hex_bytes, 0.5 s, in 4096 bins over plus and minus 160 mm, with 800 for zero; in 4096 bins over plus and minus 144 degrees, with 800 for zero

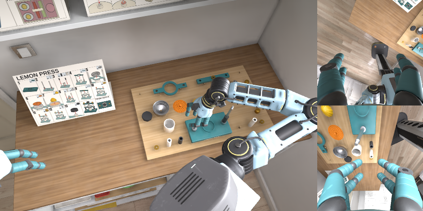R 147 920 413, -30 95 -8, 24 -1 -97, 33, tips 19 -25 131, 19 25 131, -19 25 131, -19 -25 131. L -346 579 104, 0 100 0, 72 0 69, 112, tips 19 66 131, 19 -66 131, -19 -66 131, -19 66 131. Base. Camera 2047, 0 89 46, 100 0 0

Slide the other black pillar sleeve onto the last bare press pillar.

524724A4280183E7FFB36800800800800800800800800800800800800805801802800800800000800800800800800800800800800800800800800800800
